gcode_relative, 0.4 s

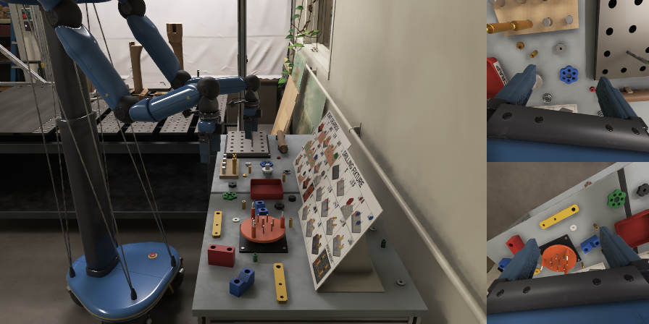R 586 -228 257, 0 0 -100, 0 100 0, 94. L 595 258 162, 0 0 -100, 0 100 0, 94. Base. Camera 1051 -1412 798, -26 87 -41, 96 28 0

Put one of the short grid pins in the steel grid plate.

T1 G91 G1 X0.3 Y0.0 Z-0.4
T2 G91 G1 X-12.6 Y-1.5 Z-9.7 A0.0 B0.1 C2.5 S54.0
